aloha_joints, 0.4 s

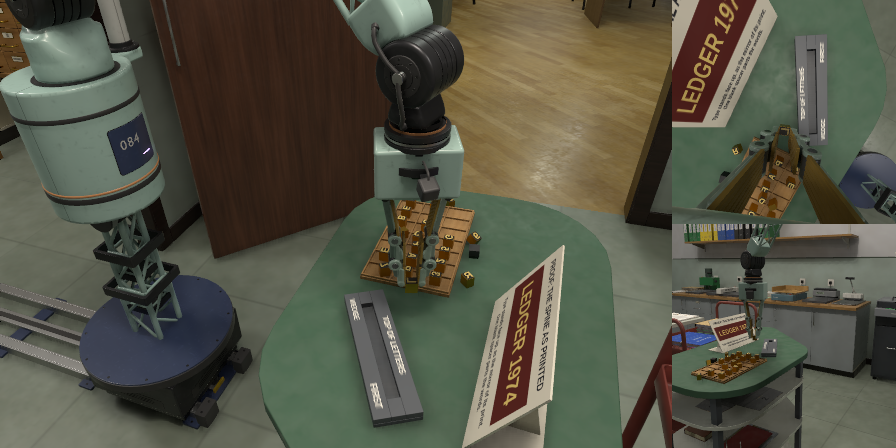R joints 15 58 84 1 39 -125, 898 -227 104, -1 2 -100, -95 -32 0, 19. Torso joints 249. Camera 1049 -858 647, -33 75 -57, 93 37 -6
[0.262, 1.012, 1.460, 0.026, 0.683, -2.184, 0.11, 0.249]

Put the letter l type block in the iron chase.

[0.376, 1.073, 1.314, 0.006, 0.756, -2.419, 0.00, 0.249]
